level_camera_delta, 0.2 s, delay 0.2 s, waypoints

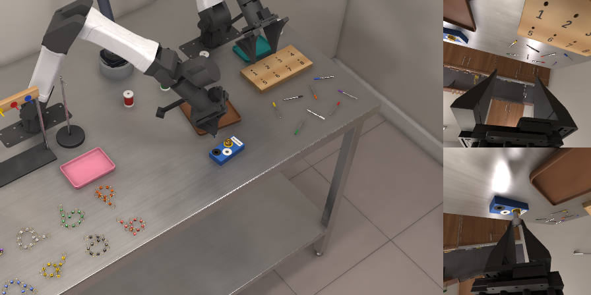R 46 1408 1263, 65 76 -4, 6 0 100, 18. L 181 1356 1501, 46 65 -60, 76 5 64, 75. Camera 2327, 4 76 65, 100 -5 0

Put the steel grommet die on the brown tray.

R486518571500480501490
